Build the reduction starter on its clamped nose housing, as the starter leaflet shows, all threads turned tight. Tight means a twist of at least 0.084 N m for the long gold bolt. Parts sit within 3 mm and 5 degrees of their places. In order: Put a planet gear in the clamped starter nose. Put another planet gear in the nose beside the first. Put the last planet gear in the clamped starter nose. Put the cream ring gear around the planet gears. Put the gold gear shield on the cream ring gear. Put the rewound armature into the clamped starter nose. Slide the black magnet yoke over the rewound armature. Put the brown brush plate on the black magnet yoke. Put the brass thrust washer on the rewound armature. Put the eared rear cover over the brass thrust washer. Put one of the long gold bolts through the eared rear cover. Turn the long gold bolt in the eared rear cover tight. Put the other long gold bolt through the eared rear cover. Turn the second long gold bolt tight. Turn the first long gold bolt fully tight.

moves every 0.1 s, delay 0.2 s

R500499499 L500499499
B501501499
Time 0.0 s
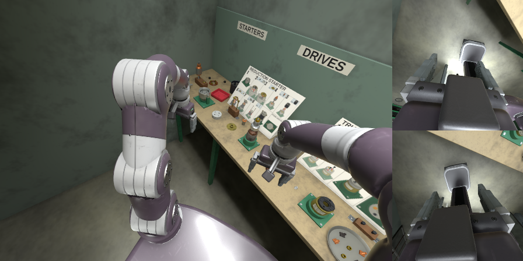C549 R560633314500600499587499451094e556536258 L485631374500600500587500451094e477540313

B503505497
B507511495
B510518492
B514523490
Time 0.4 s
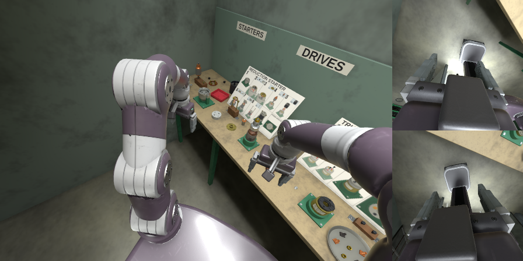C548 R560633315500600499587500451094e556536258 L485630374500600500587500451094e476540314

B517529487
B520533485
R500500500 B523538482
B526543480
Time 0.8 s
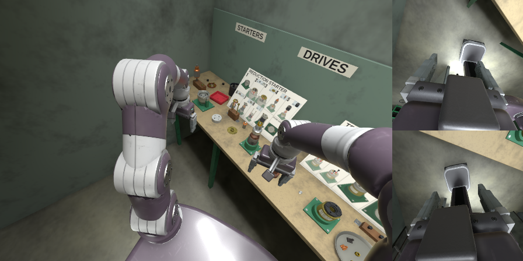C548 R560633314500600499587500451094e557536257 L485630374500600500587500451094e477540312

B529547478
B531551476
B533554475
B535558473
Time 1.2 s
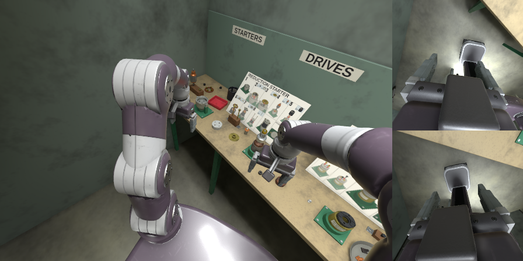C548 R560633314500600499587499451094e558536256 L485630374500600500587500451094e478540311

B537560472
B539562471
B540563470
B541564470
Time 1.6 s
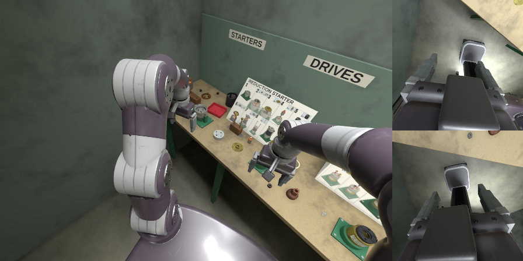C548 R560633314500600499587499451094e558536255 L485630374500600500587500451094e478540311

B541565469
B540566469
B540565470
B540564470
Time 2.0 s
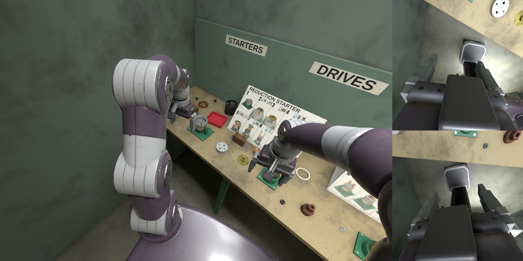C549 R560633314500600499587499451094e558536255 L485631374500600500587500451094e478540310

B539562471
B537560472
B536558473
B534556474
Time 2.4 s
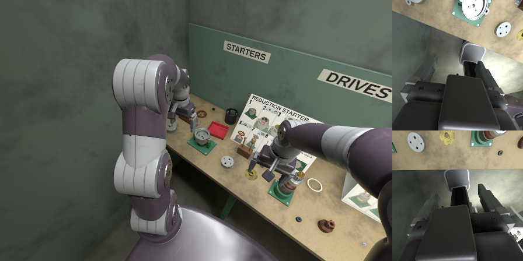C549 R560633314500600499587499451094e558536255 L485631374500600500587500451094e478540310

B532552475
B530548477
B527544479
B524540482
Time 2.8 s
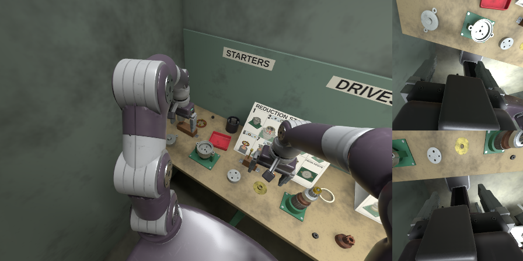C549 R560633314500600499587499451094e558536255 L485631374500600500587500451094e478540310

B521535484
B518530486
B515524489
B511519491
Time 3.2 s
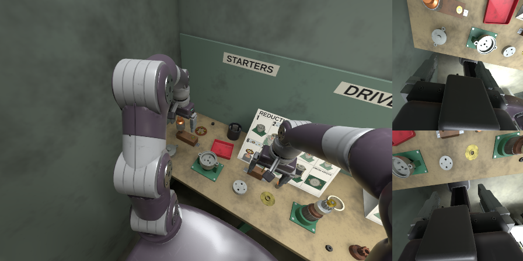C549 R560633314500600499587499451094e558536255 L485631373500600500587500451094e478540311

B508513494
B504508496
hold
hold
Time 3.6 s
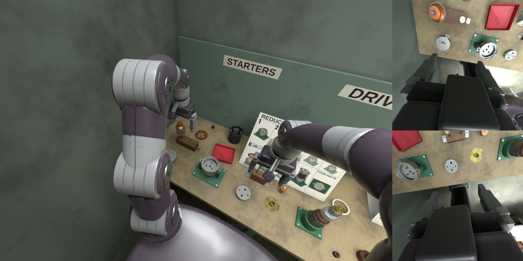C549 R560633314500600499587499451094e557536256 L485631373500600500587500451094e477540312

hold
hold
hold
hold
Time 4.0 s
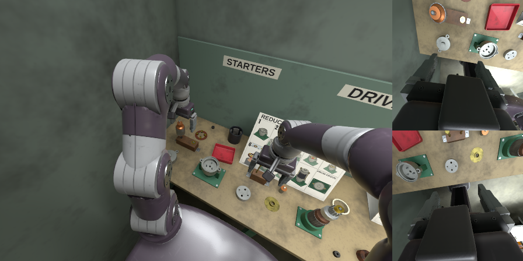C548 R560633314500600499587499451094e556536258 L485630374500600500587500451094e477540314

hold
hold
R506503489500500500495
R513508479500500500486
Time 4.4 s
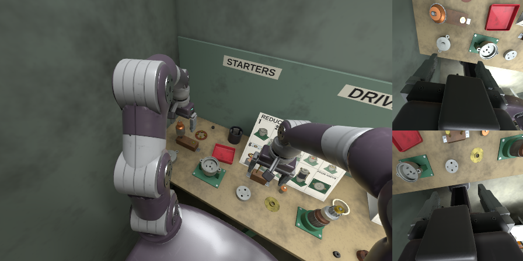C549 R560633314500600499587499451094e556536258 L485631374500600500587500451094e477540314

R520513469
R525516463501500500491
R529519460
R531521460500500500491
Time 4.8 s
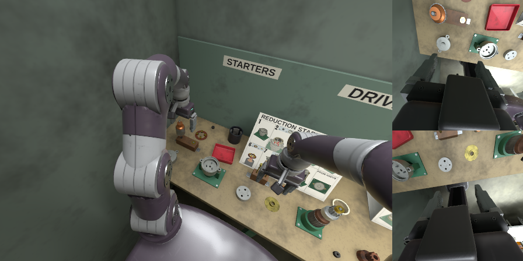C549 R566637305500600499587500451071e557536254 L485631374500600500587500451094e477540314

R533522462
R535523463500500499491
R537525465
R537526467499501498492
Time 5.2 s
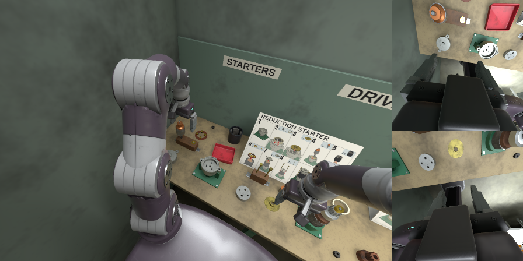C548 R579646290498600500587501451053e560535249 L485630374500600500587500451094e477540314

R539527470
R540527472499500498495
R541528474
R541529476
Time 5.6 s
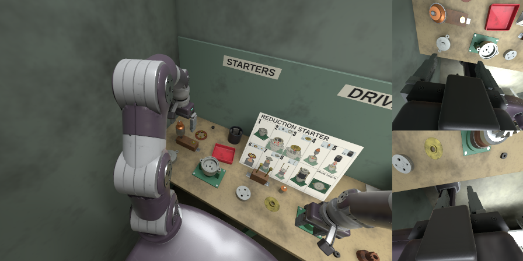C548 R594657277499600500587501451040e569538252 L485630374500600500587500451094e477540314

R542530478
R543530480
R542531482
R542530485
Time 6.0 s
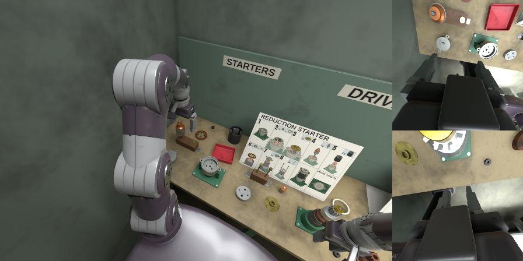C548 R610670268499600500587501451040e586546255 L485630374500600500587500451094e476540314

R538528488
R534524490
R528520492
R522516494
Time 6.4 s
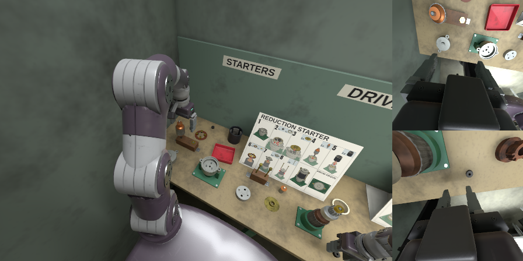C548 R626682263499600500587501451040e603557254 L485630374500600500587500451094e476540314

R515511496
R510506497
R505502498
hold
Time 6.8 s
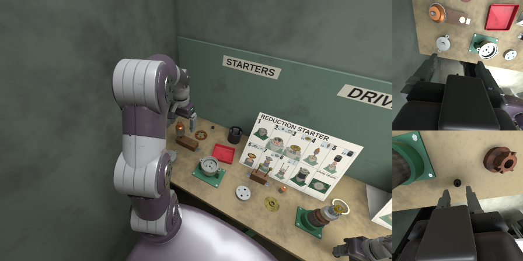C548 R634688260499600500587501451040e610565253 L485630374500600500587500451094e476540314

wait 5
R499499499
hold
hold
hold
R498509501
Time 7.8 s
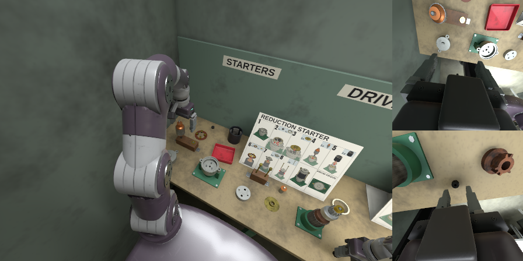C548 R635689260500600500587500451040e611566253 L485630374500600500587500451094e476540314

R496519503
R497522502
R498518501
R499510500
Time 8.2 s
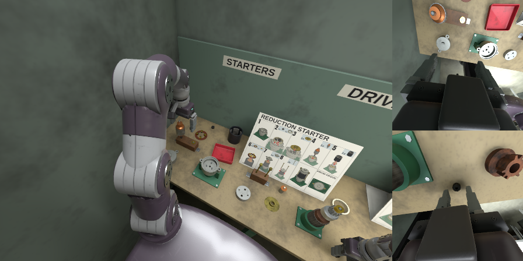C548 R634694261499600500587500451040e613569254 L485630374500600500587500451094e476540314

hold
hold
hold
R499499499500501500460
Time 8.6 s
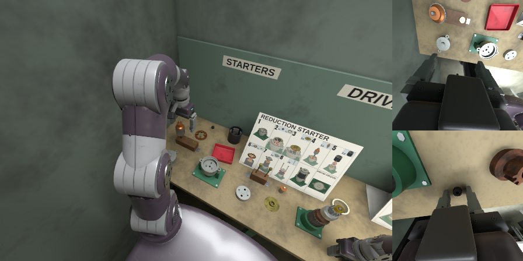C548 R634698261500600500587500451040e615573255 L485630374500600500587500451094e476540314

hold
hold
hold
hold
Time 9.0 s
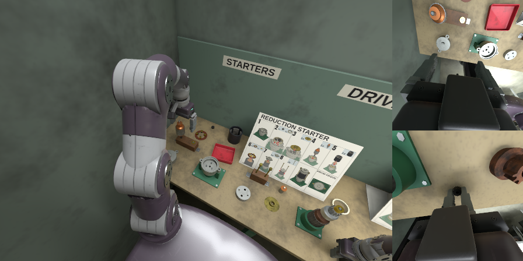C548 R634698261500600500587500450019e615573255 L485630374500600500587500451094e476540314

hold
R497488501 L490499500
R491477502 L481499500
R476474506 L473499500
R461478510 L470499500
R451482513 L473500501
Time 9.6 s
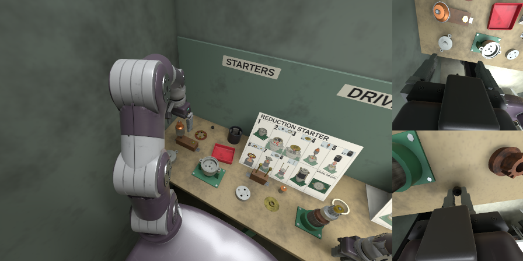C548 R632692262500600500587500450019e612569255 L480630374500600500587500451094e475540314

R447484515 L480500501
R447486517 L489500500
R447487519501500501500
R447487520
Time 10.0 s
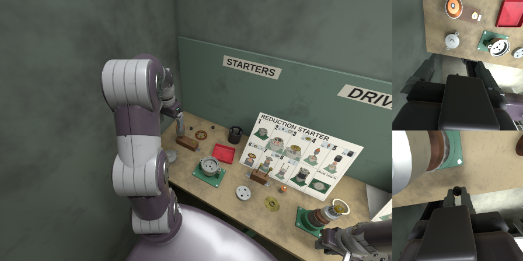C549 R613685268501600500587499450019e601560259 L471630375500600500587500451094e472540314

R448487521
R450486524
R451486527
R451486529e455489513
